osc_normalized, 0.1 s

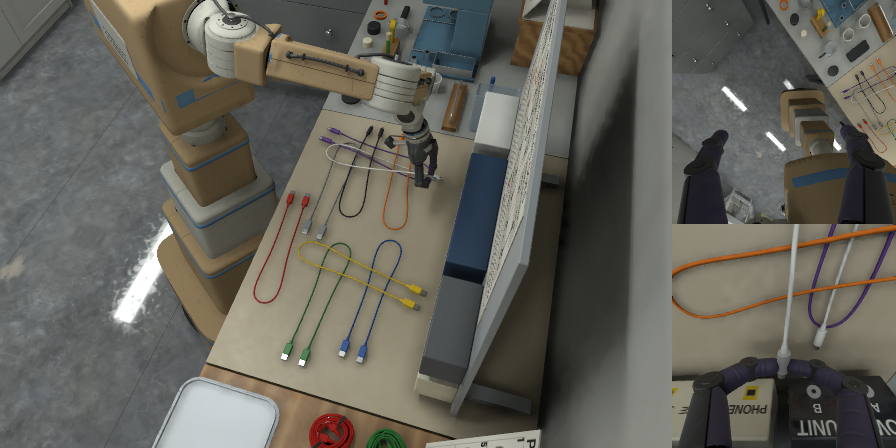R 389 -473 55, 16 -26 -95, 85 52 0, 6, tips 0 -13 129, 0 10 129. L 358 197 557, 0 0 -100, 0 -100 0, 126, tips 0 75 146, 0 -74 147. Base. Camera -298 -1099 1177, 31 48 -82, 82 -57 -3

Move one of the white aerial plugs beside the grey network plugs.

[-0.081, 0.090, 0.069, 0.008, 0.003, -0.045, 1.00, 0.000, 0.012, -0.008, 0.000, -0.013, -0.015, 0.000, 0.000, 0.000, 0.000, 0.000, 0.000, -1.00, 0.000, 0.000, 0.000, 0.000, 0.000, 0.000, 0.000, 0.000, 0.000]
